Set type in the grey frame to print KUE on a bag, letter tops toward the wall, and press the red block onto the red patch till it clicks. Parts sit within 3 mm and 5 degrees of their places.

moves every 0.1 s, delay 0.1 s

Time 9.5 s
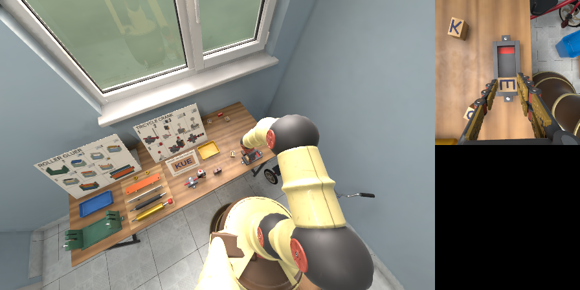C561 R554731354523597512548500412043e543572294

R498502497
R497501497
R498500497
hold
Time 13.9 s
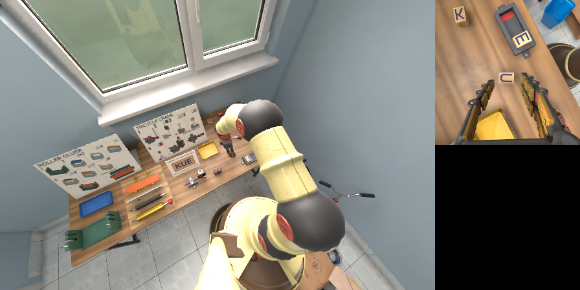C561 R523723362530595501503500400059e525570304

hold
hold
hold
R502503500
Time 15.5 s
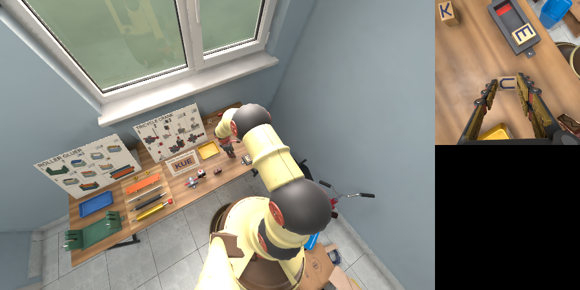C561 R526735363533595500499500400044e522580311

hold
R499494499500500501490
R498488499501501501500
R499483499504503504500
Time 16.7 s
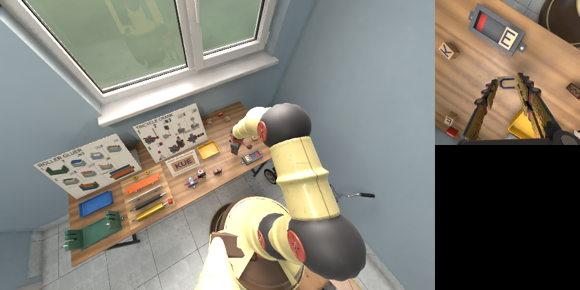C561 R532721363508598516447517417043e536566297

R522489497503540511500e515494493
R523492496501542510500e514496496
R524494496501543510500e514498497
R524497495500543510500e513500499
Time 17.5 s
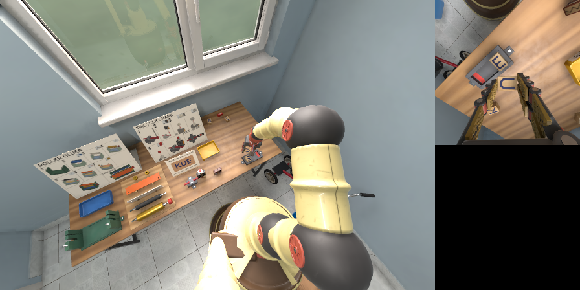C561 R550719361498599514403495525043e549562293

R520508496490537510500e518510518
R518510496488533510500
R516510496486529510500
R513510496485523511500
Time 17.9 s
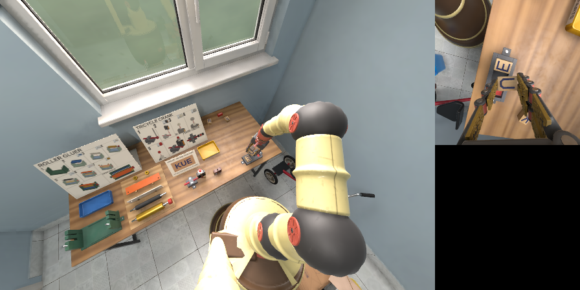C561 R558723360488599502431491571043e556566299

R511509497486518510500
R508507498488513508500
R506504498491508506500
R503502498495504503500
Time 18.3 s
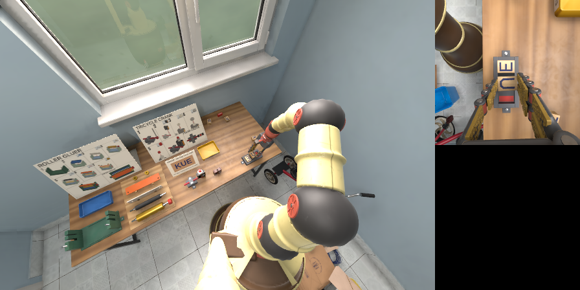C561 R562727358474596487451499587043e564573308

hold
R499499499500500500500
hold
hold
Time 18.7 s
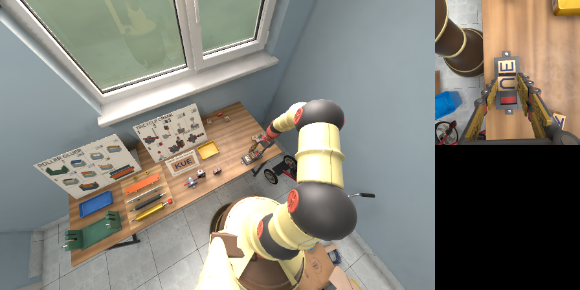C561 R562727358472595484453500588043e566576310

R499500499
R498502497
R498503497
R499503498
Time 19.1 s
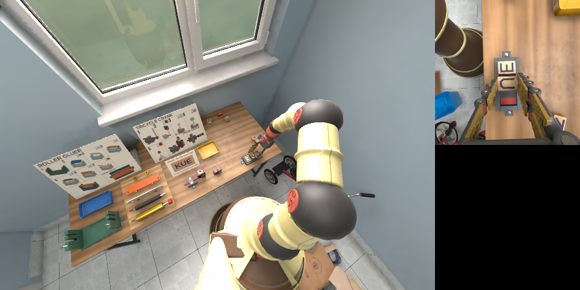C561 R562728358472595484453500588043e566576311

R500504499
R500504499
R500504499
R499504498
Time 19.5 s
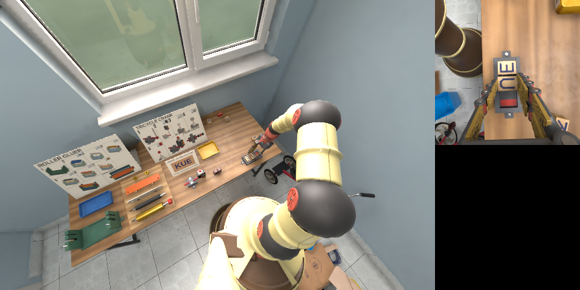C561 R561730358472595484453500588043e566578312

R498504498
R497503497
R496501497
R497500497
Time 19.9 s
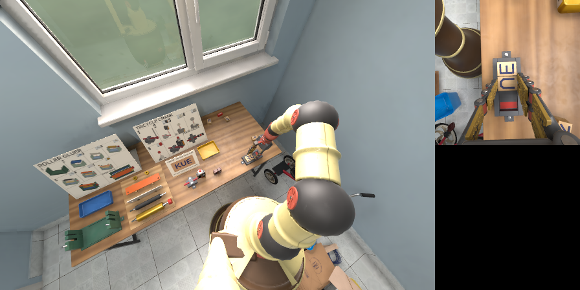C561 R560733357472595484453501588043e566579312

hold
R499499498500500501500
hold
R499499498500500501510
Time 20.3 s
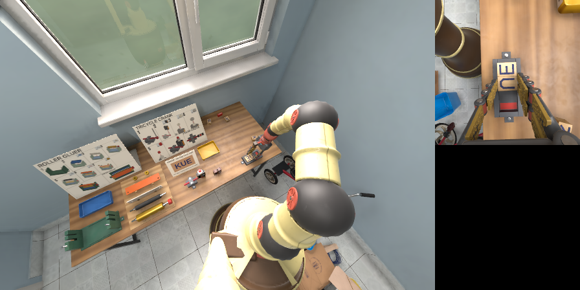C561 R560733357472595485453500588043e565579312

hold
R500498499
hold
R501498500
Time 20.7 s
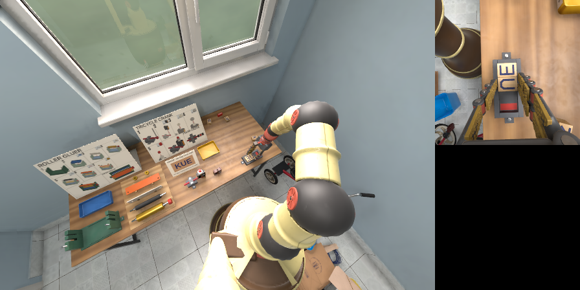C561 R560733357471595485453500588050e565579312

hold
hold
hold
hold
R500493500500500500506
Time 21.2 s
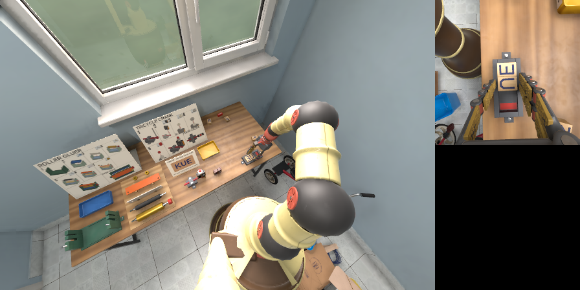C561 R560733357471594485453500588053e566579312

R501487501502499499500
R502482508505493498500
R504480516508486496500
R506481527509477494500
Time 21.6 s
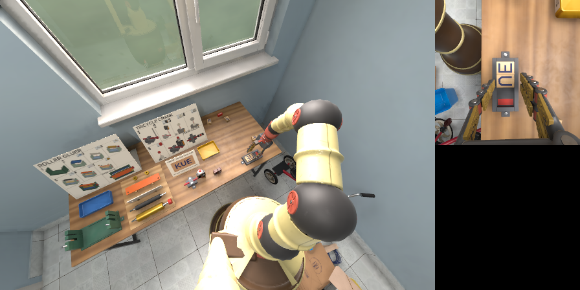C561 R561728360474596487447497585059e565576310

R508483535510469493500
R509488542508462493500
R510491547504458494500
R510496548499458495500
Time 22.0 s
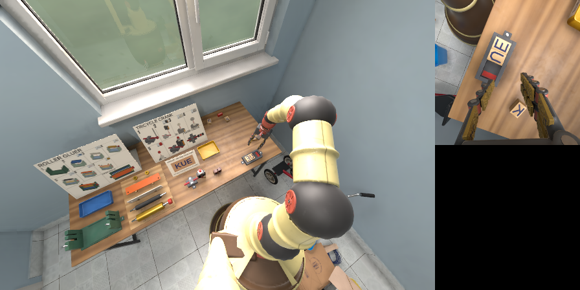C561 R564722376488599490414494550059e561574312

R511499548495461496500
R510502543491466497500
R509503538489472498500
R507503529490479498500
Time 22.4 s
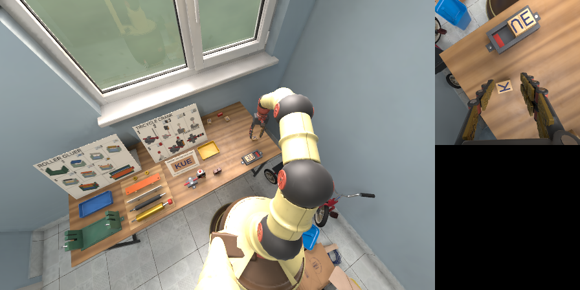C561 R568722395500597477400500498059e558586327

R506502521492486499500
R503501510496493499500
hold
hold
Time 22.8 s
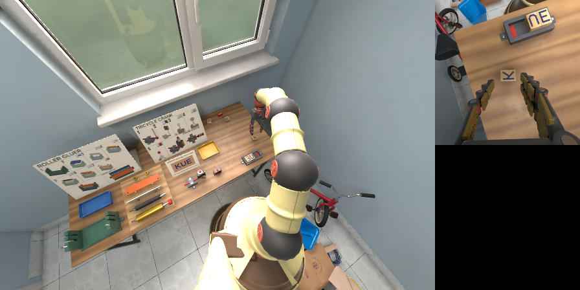C561 R570724402507594468402500480059e557599336

hold
R501503497
R501508495
R501514492500501501500
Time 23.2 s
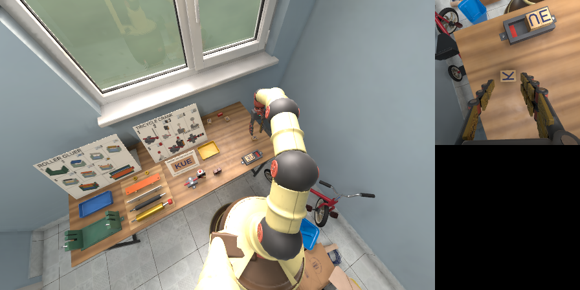C561 R570725402507595468402500480059e557599337

R501517490
R501518491500501500500
R501515493500500500477
R501510495
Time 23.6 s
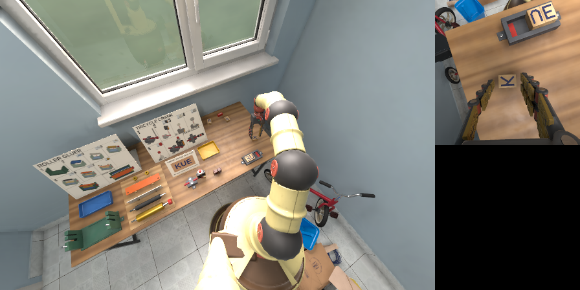C561 R570732399506594468402500481059e557602337

R501505496
hold
hold
hold
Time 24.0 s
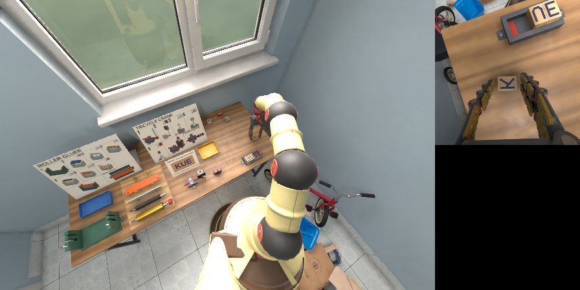C561 R570735398506595468402500481055e557604337

hold
hold
hold
R500494500501501500500
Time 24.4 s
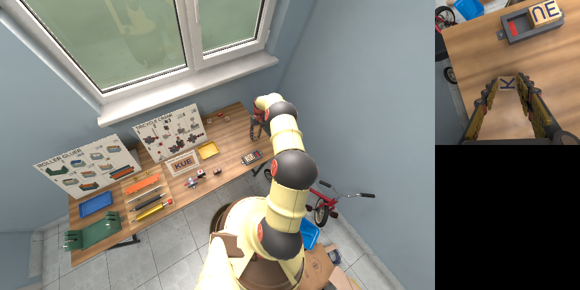C561 R570735398506595468402500481043e557604337

R500488500502502499490
R500480495505505499500
R499475488508510500500e502471481
R499471478511517501500e504463470
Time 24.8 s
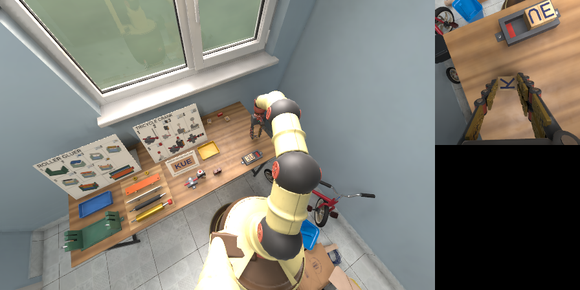C561 R570730397506596473401502486043e557599334

R500471469511524501500
R500476462508532502500
R500483459505537504500
R500492457500540506500
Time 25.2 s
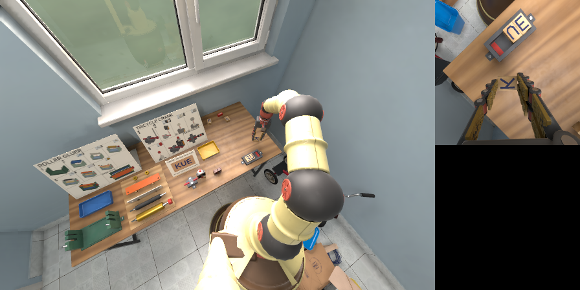C561 R569720385496599487403500525043e559580320

R500501457496541508500
R500510461492539508500
R500516467490534507500
R500518474490526506500
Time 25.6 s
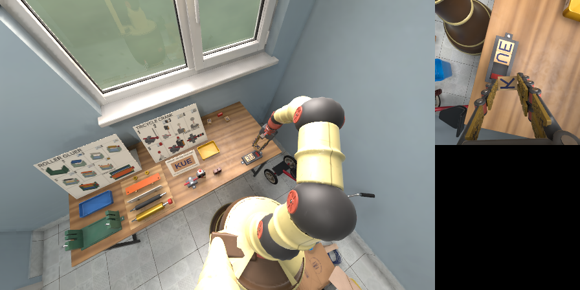C561 R569721368480597488433495574043e565574311

R500516482492519505500
R500509491496510503500
hold
hold
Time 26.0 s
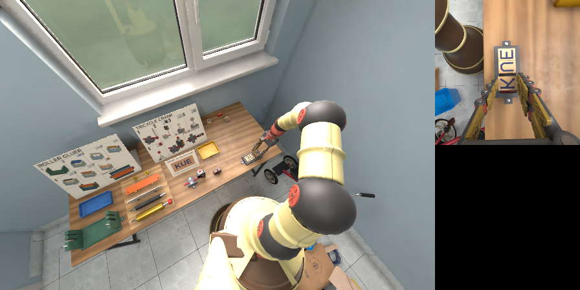C561 R569728362471594485452500588043e569578312

hold
R500498499
hold
R500499499
R499499498
R498501498500501500500
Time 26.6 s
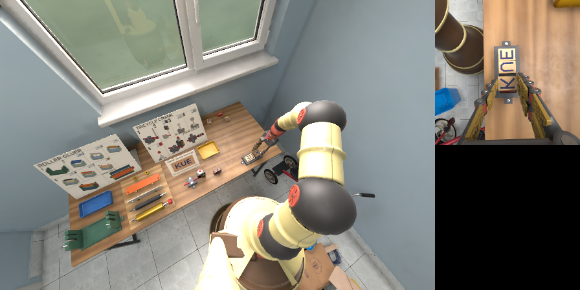C561 R569728362471594485452500588043e570578312

R499503499
R500504499
R500504499
R500504499
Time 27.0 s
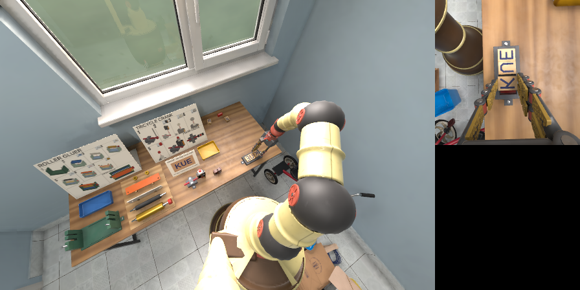C561 R568729362471594485453500588043e570579313

R499504498
R498504498
R497503497
R496501497
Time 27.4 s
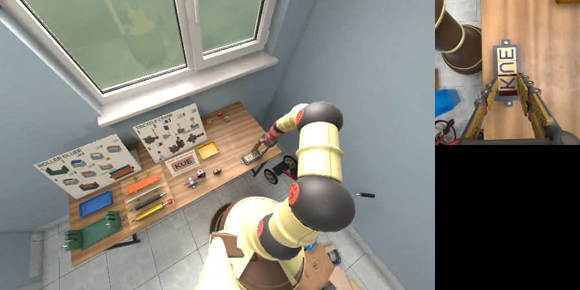C561 R568732361471594485453500588043e570581313

R496500497
hold
hold
R500499499500500500510
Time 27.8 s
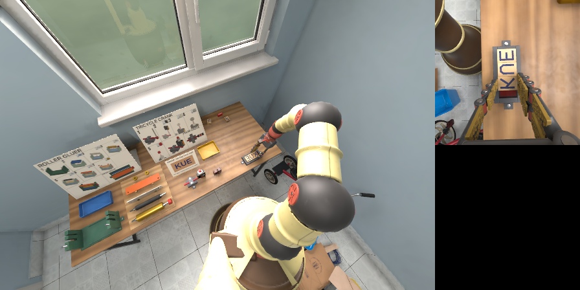C561 R567732361471595485452500588043e569581313

hold
R500498499
hold
hold
hold
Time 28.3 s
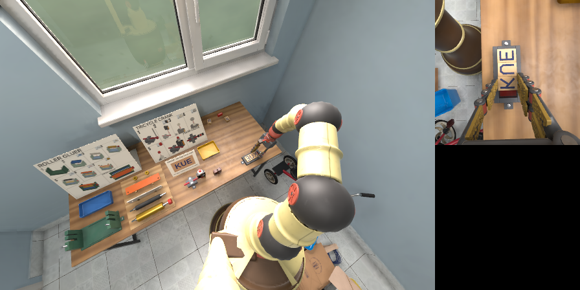C561 R567732361471595485452500588045e569581313

hold
hold
R500493500500500500506
R499487501502499500500
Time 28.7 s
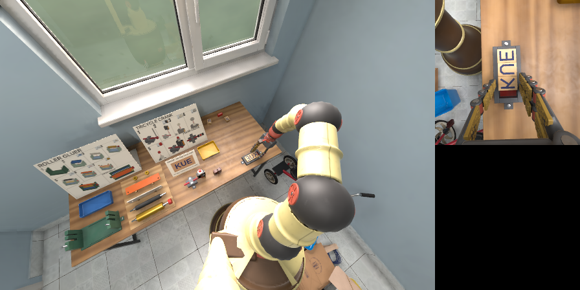C561 R567732361471595485452500588053e569581313

R494482508506497497500
R488481516511494495500
R481480527515490493500
R476482534517485491500
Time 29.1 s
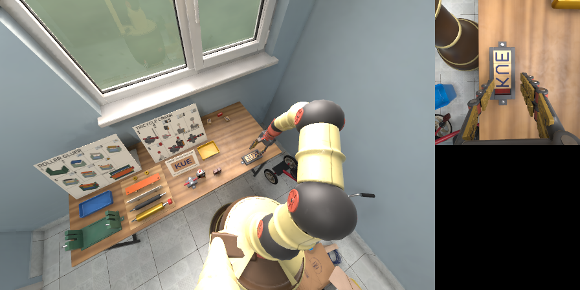C561 R565726365475597492448494585059e565575309

R471485542518481490500
R468488546518478491500
R467490548517476491500
R466492549516475491500
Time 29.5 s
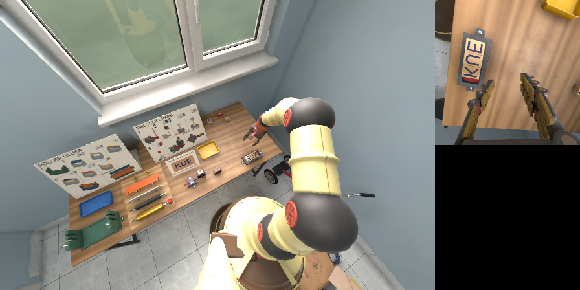C561 R554721382488599512427483566059e555571307

R465495550514474492500
R465497551512474493500
R465498551510474493500
R464499551509474493500
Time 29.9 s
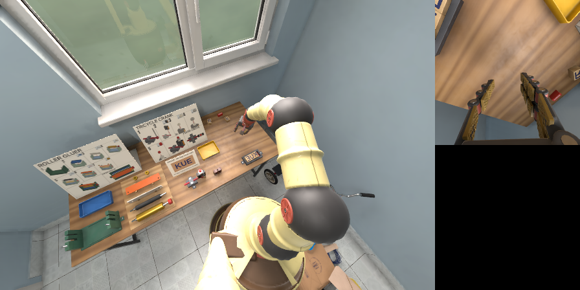C561 R539719403493596527406484531059e546575312

R465501550508475492500
R465502549507476492500
R466503548506476492500
R468505546506476492500
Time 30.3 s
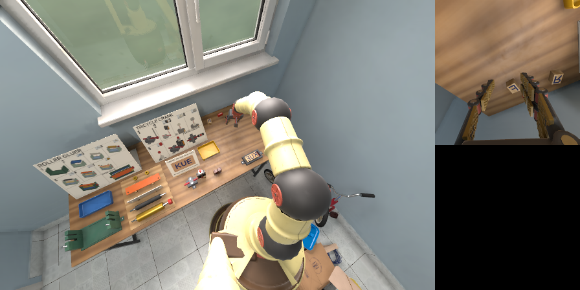C561 R524720424492594534400494494059e538585322

R471507542505477492500
R474508537505478492500
R480508529504482492500
R486507520503486493500
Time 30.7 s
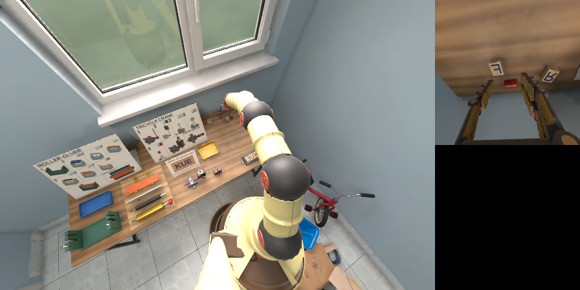C561 R511723442491593537408507461059e532598331

R493503510502492496500
hold
hold
hold
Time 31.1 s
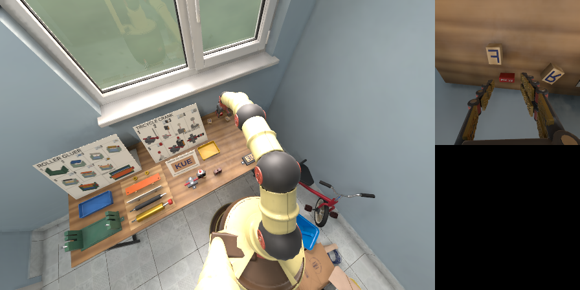C561 R507726448493592538415514449059e529604334

hold
hold
R501501502496500501500
R501504505492500501500
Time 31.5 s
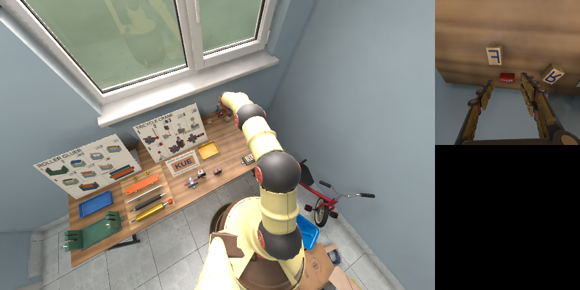C561 R507726448493592538415514450059e529604334

R501509508489500501500
R501513509487500501500
R501514507488500501500
R500513505491500501500
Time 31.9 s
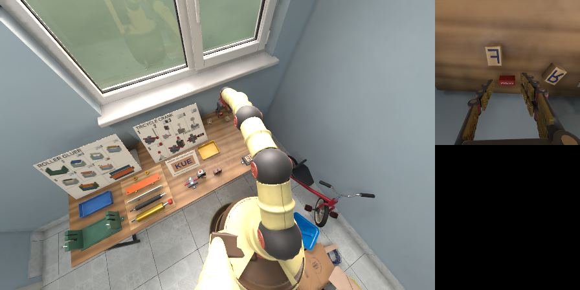C561 R507730452492597524415505448059e529615342

R500510502495500501500
R500508500499500500477
R500505499
R500503498
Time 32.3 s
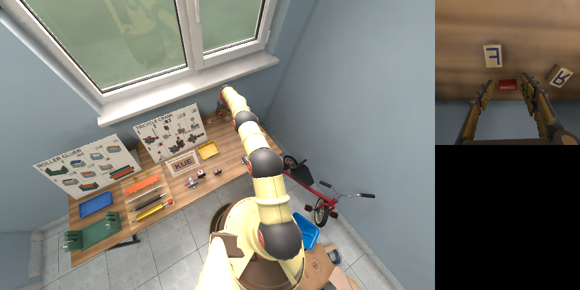C561 R506735453491599514415500448059e530627346

R501500499
hold
hold
hold
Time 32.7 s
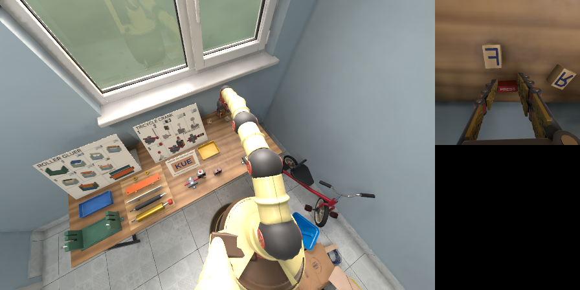C561 R506737453491598515415500448044e529628346

hold
hold
R501497498500500500490
hold
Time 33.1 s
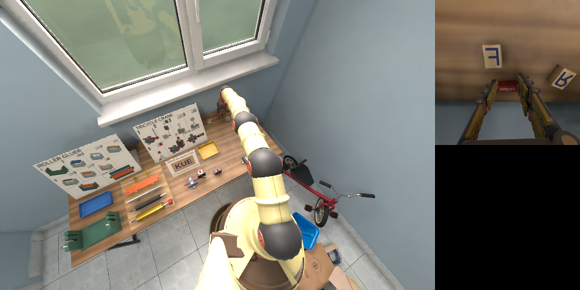C561 R506737453491598515415500448043e529628346

R501492497e501510500
R503486495501499501500
R506478491504496501500
R511473485506493501500
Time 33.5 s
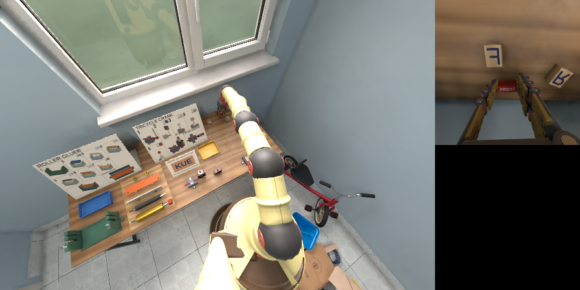C561 R507734452490598516415500447043e530626345

R517470478508490499500
R523471471508487497500
R528474465508483495500
R532477460508480493500
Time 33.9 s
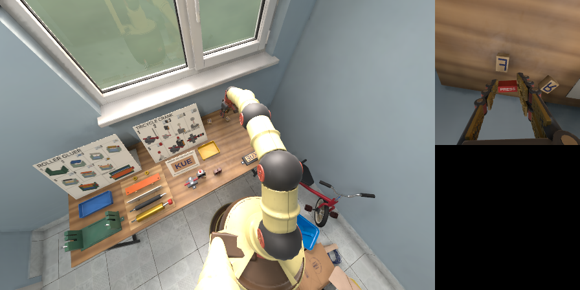C561 R514722443489596527425510434043e534605336

R535482456506479491500
R537486453504478490500
R538490452502477489500
R540493451501477489500
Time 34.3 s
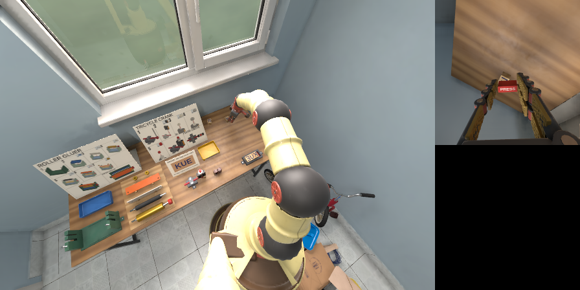C561 R529716426491594533451525416043e541586322

R540495451499477489500
R540497451497477490500
R539499450495478491500
R539502450493479492500
